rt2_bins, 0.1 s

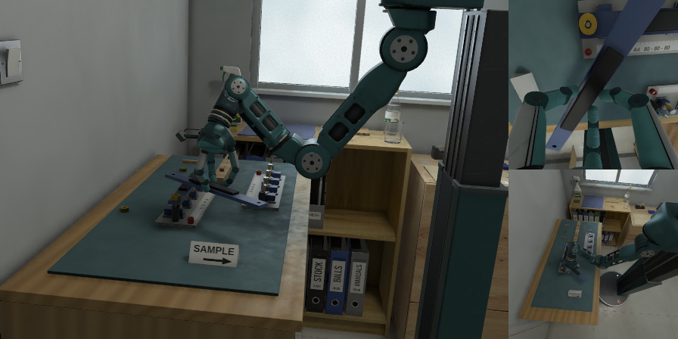R 512 18 985, -2 -4 -100, -56 -83 5, 32, tips 0 -35 153, 17 10 150, -17 10 150. Base. Camera 278 1351 1409, 10 -96 -27, -99 -12 5

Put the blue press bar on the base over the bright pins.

0 123 111 129 128 128 115 225 128 128 128 128 128 128 128 128 128 128 128 128
